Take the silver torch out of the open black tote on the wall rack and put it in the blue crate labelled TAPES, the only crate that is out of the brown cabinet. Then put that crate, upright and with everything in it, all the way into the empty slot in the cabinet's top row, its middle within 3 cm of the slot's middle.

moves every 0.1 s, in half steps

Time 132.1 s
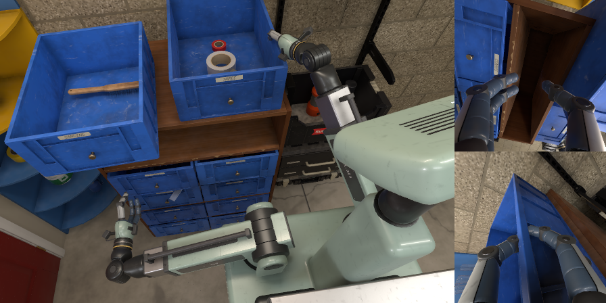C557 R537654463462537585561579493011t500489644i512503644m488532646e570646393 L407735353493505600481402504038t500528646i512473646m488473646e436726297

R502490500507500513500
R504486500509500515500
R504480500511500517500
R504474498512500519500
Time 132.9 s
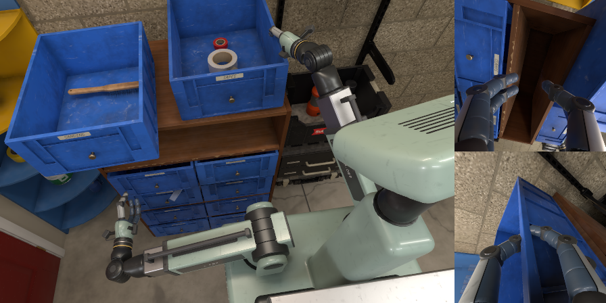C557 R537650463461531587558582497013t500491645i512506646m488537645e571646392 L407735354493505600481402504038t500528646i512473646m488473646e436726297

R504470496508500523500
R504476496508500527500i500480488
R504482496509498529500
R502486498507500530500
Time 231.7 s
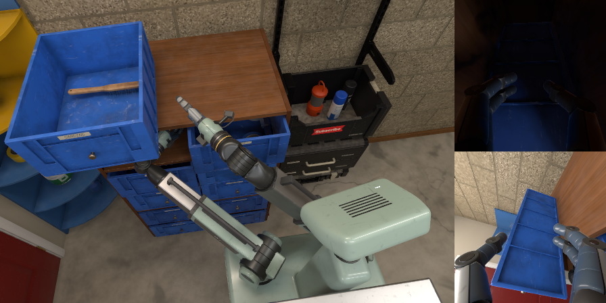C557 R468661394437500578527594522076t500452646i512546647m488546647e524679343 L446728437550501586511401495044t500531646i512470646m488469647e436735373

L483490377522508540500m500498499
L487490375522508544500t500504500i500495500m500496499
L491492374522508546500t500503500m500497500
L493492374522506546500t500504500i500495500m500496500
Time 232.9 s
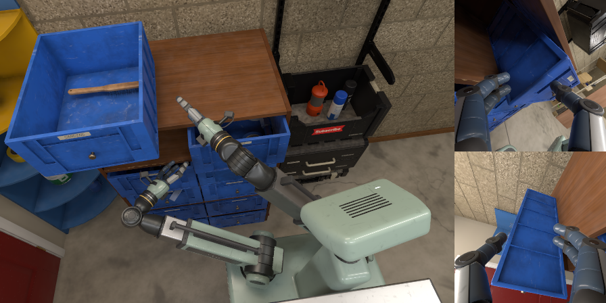C557 R468661394437500578527594522076t500452646i512546647m488546647e524679343 L451726382554508584566434464065t500542645i512459646m488460646e440730327

L581498507
L563498529
L543498536
L533498535
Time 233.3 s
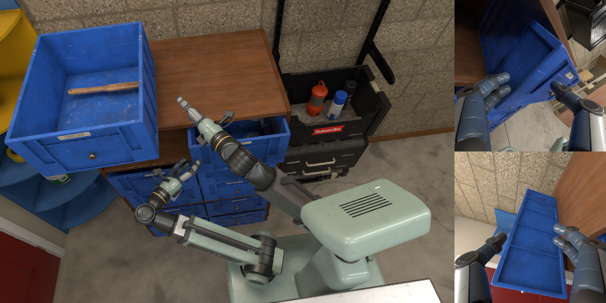C557 R468661394437500578527594522076t500452646i512546647m488546647e524679343 L462726385555509583567436463065t500542645i512459646m488460646e450731329

L527498536
L524498540
L516498547
L508500551
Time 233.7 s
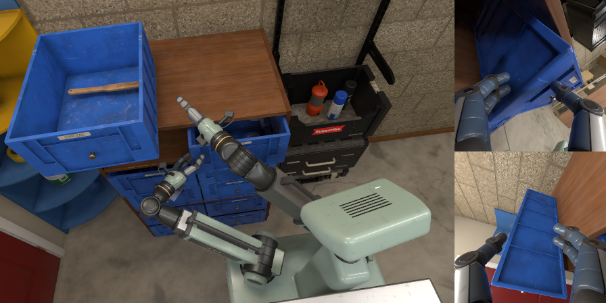C557 R468661394437500578527594522076t500452646i512546647m488546647e524679343 L465725391555509583567436462065t500542645i512459646m488460646e453731333

L505500558
L501500562
L500498566t500498500i500501500
L499500564t500495500i500504500m500505500
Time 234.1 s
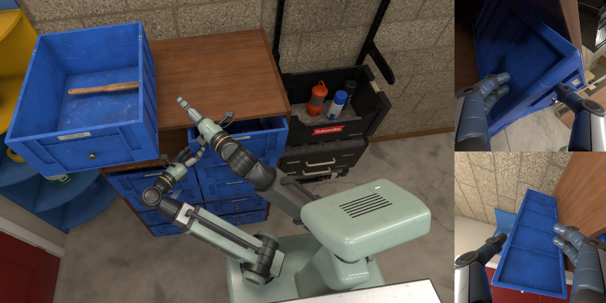C557 R468661394437500578527594522076t500452646i512546647m488546647e524679343 L465726399555509583567436462069t500545645i512459646m488457646e452731340

L499498558t500490500i500507500m500508500
L498500552t500488499i500508499m500510499
L498500548t500490499i500505499
L500500546t500492499i500502500m500509500
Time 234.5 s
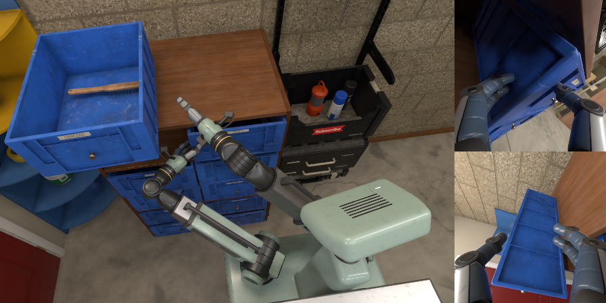C557 R468661394437500578527594522076t500452646i512546647m488546647e524679343 L464725407555509583568437462064t500542645i512467646m488457646e451730347

L500500544t500494499i500498500m500507500
L501500538t500496500i500497501m500506500
L501500532t500497500i500497500m500506500
L500500528t500497500i500497500m500505500
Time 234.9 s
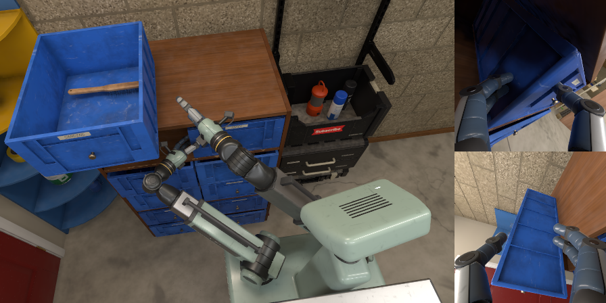C557 R468661394437500578527594522076t500452646i512546647m488546647e524679343 L463725413555509583568437462066t500543645i512464646m488456646e450730351

Lt500498500
Li500498500m500504500
Lt500498500
L504500506
Lt500497500
Lt500496500m500504500
L504500502i500501500m500505500
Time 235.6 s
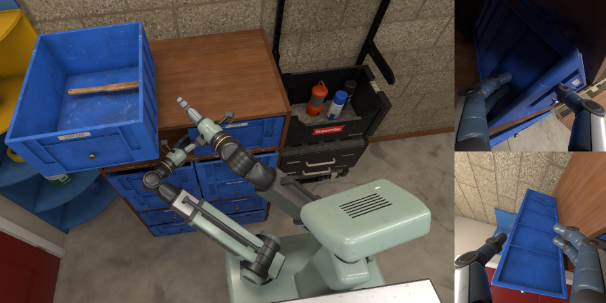C557 R468661394437500578527594522076t500452646i512546647m488546647e524679343 L463725414555509583568437462067t500544645i512462646m488457646e450730353

L501500486
L495500466
L485498441
L473500418
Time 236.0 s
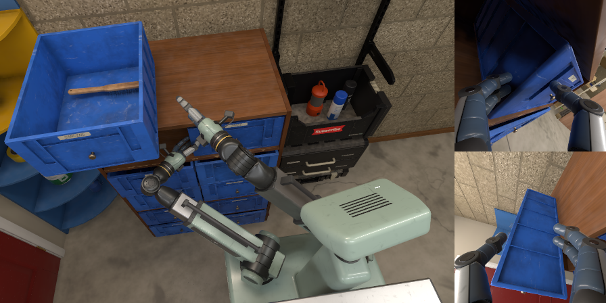C557 R468661394437500578527594522076t500452646i512546647m488546647e524679343 L462726409555509583567436463062t500540645i512463646m488460646e449730349

L459514401497498494500t500501500i500496500m500499500
L449534392497494488500
L441558393494488480500
L437578399494486474500
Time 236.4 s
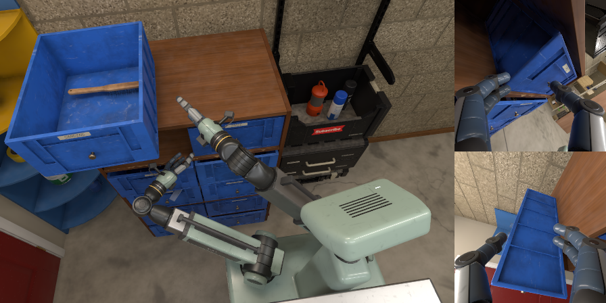C557 R468661394437500578527594522076t500452646i512546647m488546647e524679343 L454731392552507585564431466065t500541645i512460646m488460646e445735336

L436594407491482469500
L439604415491480467500
L441612421491478465500
L443616425491476463500
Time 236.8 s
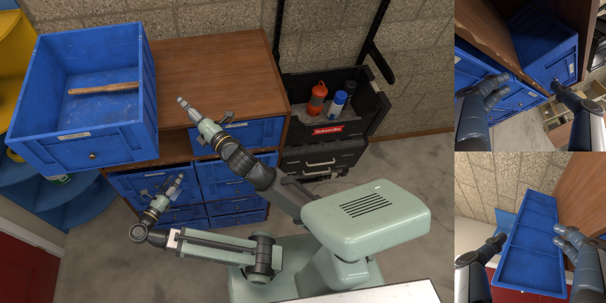C557 R468661394437500578527594522076t500452646i512546647m488546647e524679343 L444748379543501590553419475065t500541645i512459646m488460646e442750322

L446618426491476463500
L448620428491476461500
L450620430491474461500
L452622430489474461500
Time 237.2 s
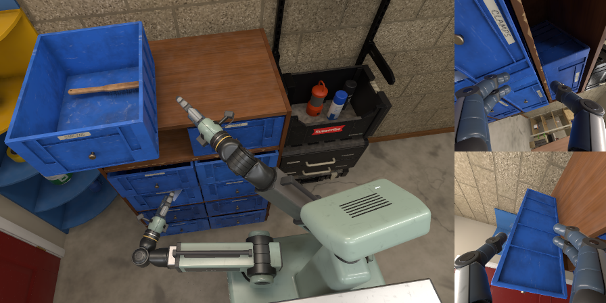C557 R468661394437500578527594522076t500452646i512546647m488546647e524679343 L435767367530497595537408485065t500541645i512459646m488460646e441767311

L456622430489472461500
L458622429491472461500
L462624429491470461500
L464624429491470461500
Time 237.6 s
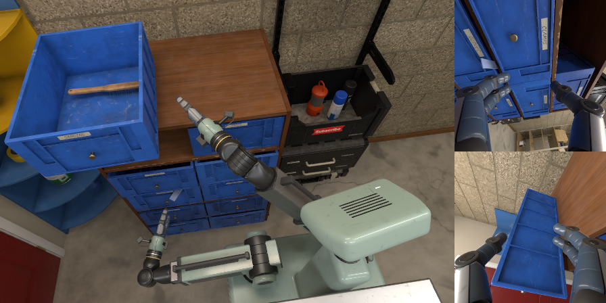C557 R468661394437500578527594522076t500452646i512546647m488546647e524679343 L427786356514496599518402493065t500541645i512459646m488460646e443782301

L466624429491470463500
L468626428491470463500
L472626428493470460500
L474624428493468460500
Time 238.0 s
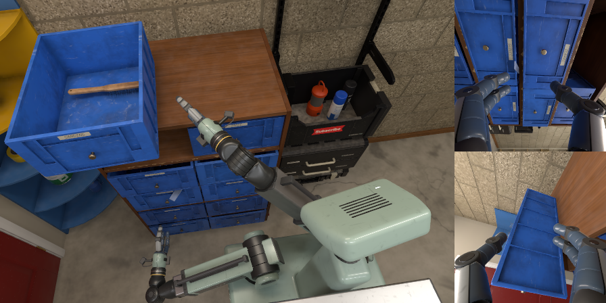C557 R468661394437500578527594522076t500452646i512546647m488546647e524679343 L422806344497498600497400498065t500541645i512459646m488460646e446797291

L476616432493470462500
L479608440493472466500
L484592449494476472500
L486576459496480476500
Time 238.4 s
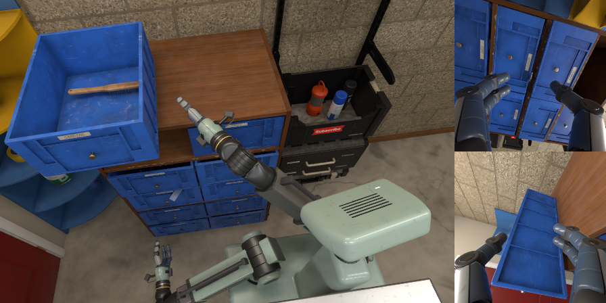C557 R468661394437500578527594522076t500452646i512546647m488546647e524679343 L418823335482502598480402498065t500541645i512459646m488460646e449809283

L494550472
L497526484
hold
hold
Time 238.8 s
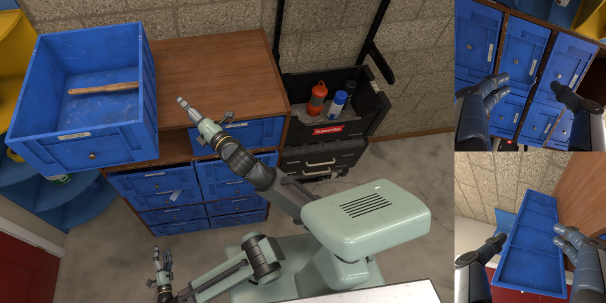C557 R468661394437500578527594522076t500452646i512546647m488546647e524679343 L417828332478504598475403498065t500541645i512459646m488460646e451813281

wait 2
R502496502 L500496502
R502490502e500494500 L500488502e500490502
R502480502e500482500 L502478502e502480502
R502468502e500470500 L502466502e502468500
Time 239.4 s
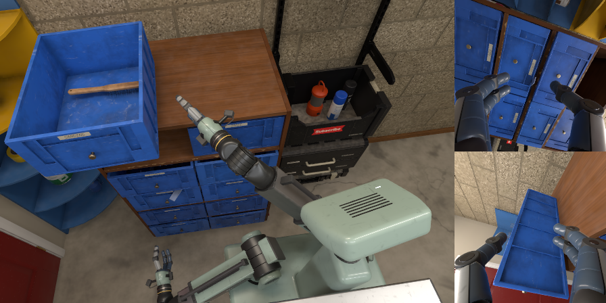C557 R468659394437500578527594522076t500452646i512546647m488546647e524678343 L417826332478504598475403498065t500541645i512459646m488460646e451812281

R502456502e500458500 L502456502e502456500
R502446504e500448500 L500446502e500446500
R502434504e500438502 L500434502e500436500
R502430504e500434502 L500430502e502432500
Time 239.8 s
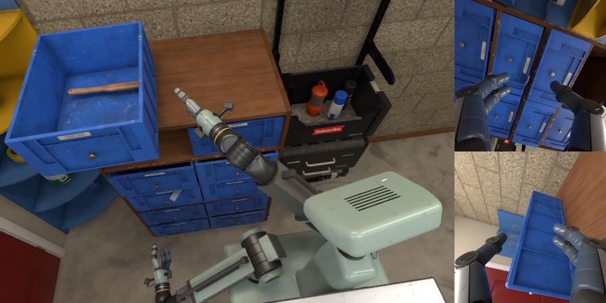C557 R468651394437500578527594522076t500452646i512546647m488546647e524670343 L417818332478504598475403498065t500541645i512459646m488460646e451805281

R502430502e500434500 L502430500e502432500
R502438502e500442500 L502436500e504438500
R502442502e500444500 L502440500e502442500
R502442502e502444500 L502440502e502442500
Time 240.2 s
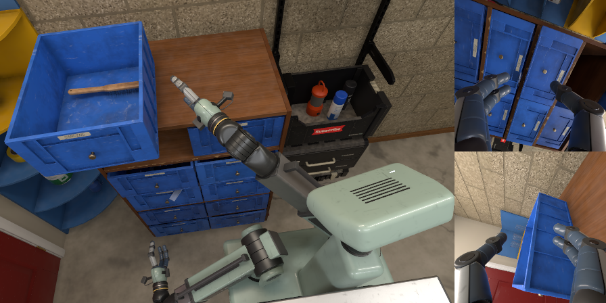C557 R468641394437500578527594522076t500452646i512546647m488546647e523660343 L417808332478504598475403498065t500541645i512459646m488460646e451795281

R502446502e502448500 L502446502e502446502
R502444502e500448500 L500444502e502446502
R502446502e502448500 L500446502e500446500
R502444504e500448500 L500444502e500444500
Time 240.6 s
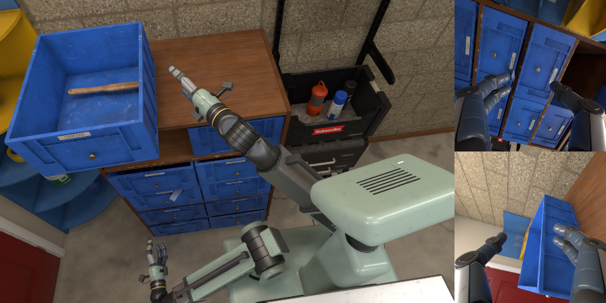C557 R468632394437500578527594522076t500452646i512546647m488546647e523651343 L417800332478504598475403498065t500541645i512459646m488460646e451786281

R502450504e502452502 L502448502e502448500
R502452504e502456502 L502452502e502450502
R502456502e502458500 L502454502e502454500
R502456502e502460500 L502456502e502454502
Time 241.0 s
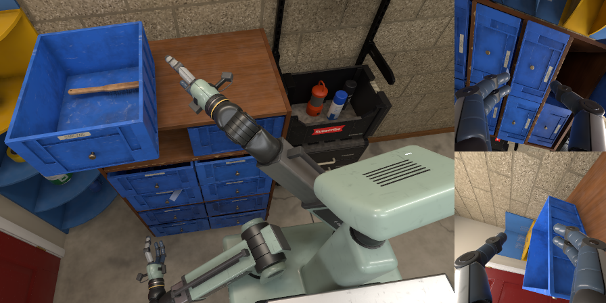C557 R468626394437500578527594522076t500452646i512546647m488546647e523644343 L417793332479504598475403498065t500541645i512459646m488460646e451779281

R502456502e500458500 L502456502e502456500
R502448502e502450500 L500448502e500448500
R502444504e502446500 L500442500e500442500
R502440504e502444500 L500440500e502440500
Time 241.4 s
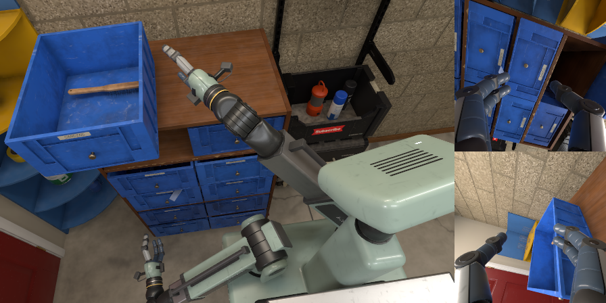C557 R468617394437500578527594522076t500452646i512546647m488546647e523636343 L417784332479504598475403498065t500541645i512459646m488460646e451771281

R502446504e502448500 L502444502e502444502
R504450502e502452500 L502448502e502450500
R504450502e502454500 L502450502e502450500
R504450502e502454500 L502450502e502450502
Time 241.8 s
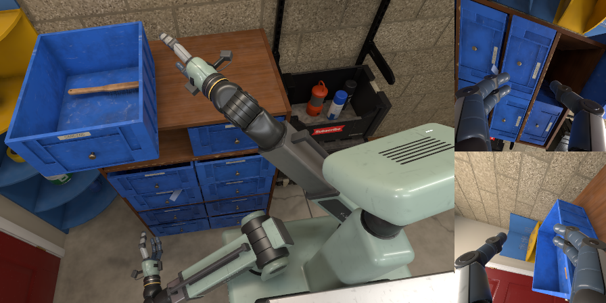C557 R468609394437500578527594522076t500452646i512546647m488546647e523628343 L417776332478504598475403498065t500541645i512459646m488460646e451763281

R502448502e500450500 L502448502e500448500
R502444504e500446500 L502444502e500444500
R502444504e500448500 L502444502e502444502
R502450504e502452500 L500450502e502448498
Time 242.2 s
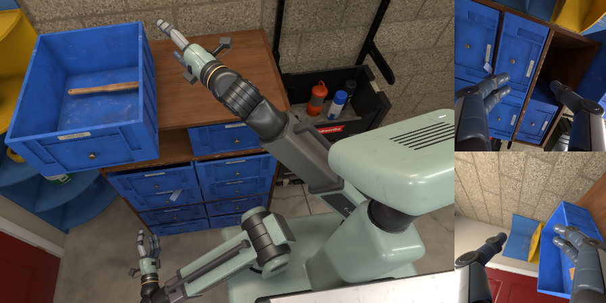C557 R468601394437500578527594522076t500452646i512546647m488546647e523620343 L417768332478504598475403498065t500541645i512459646m488460646e451755281

R502460502e502462500 L500460502e500458500
R502472502e502474500 L500470502e500468500
hold
hold
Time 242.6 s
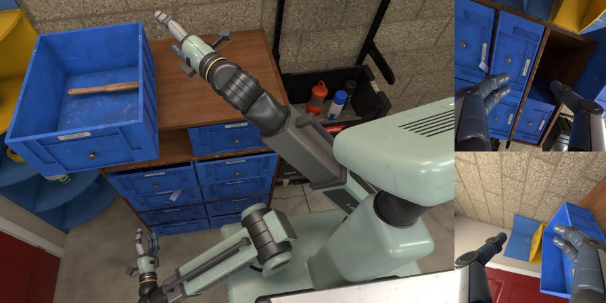C557 R468597394437500578527594522076t500452646i512546647m488546647e524615343 L417764332479504598475403498065t500541645i512459646m488460646e451749281

hold
hold
R493516507498502498500
R483538511495504492500
R469564519491506489500
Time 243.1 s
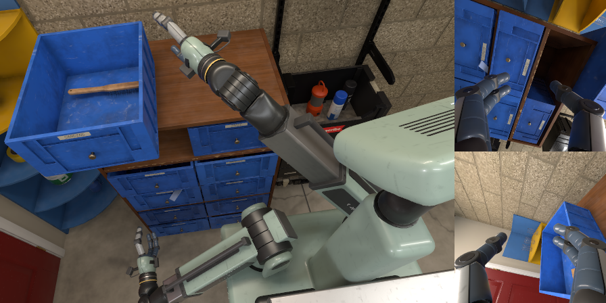C557 R467599394438501578529593521076t500452646i512546647m488546647e522616343 L417764332478504598475403498065t500541645i512459646m488460646e451749281

R460584522489508483500
R452602524486510481500
R446614527486512477500
R444624527486514477500
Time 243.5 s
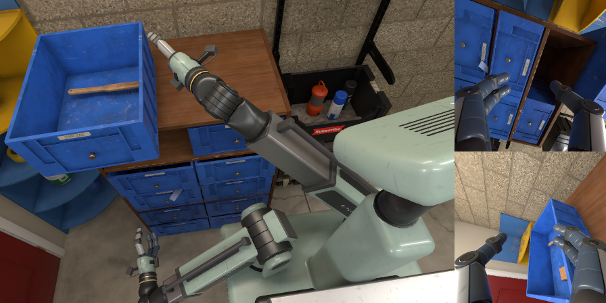C557 R459614398442512581538591514076t500452646i512546647m488546647e514623344 L417764332478504598475403498065t500541645i512459646m488460646e451749281

R442628527484514477500
R444628527484512477500
R446624527484512477500
R450614524486510479500
